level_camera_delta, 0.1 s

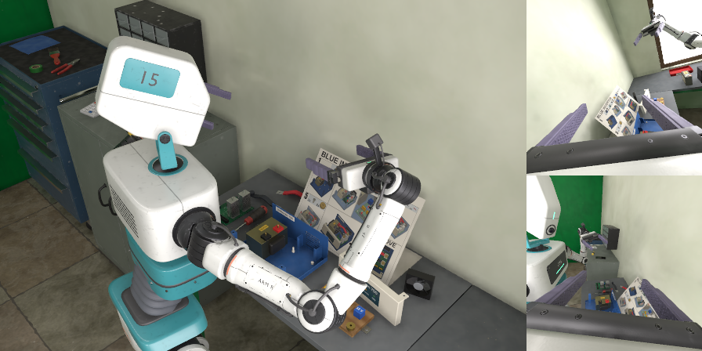R 148 729 1101, -39 29 87, 92 2 40, 128. L -167 808 1504, 93 21 -31, -36 26 -90, 128. Base. Camera 1285, -2 58 82, 100 4 0

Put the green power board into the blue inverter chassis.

R500500500 L517506489516507502500 B500500500
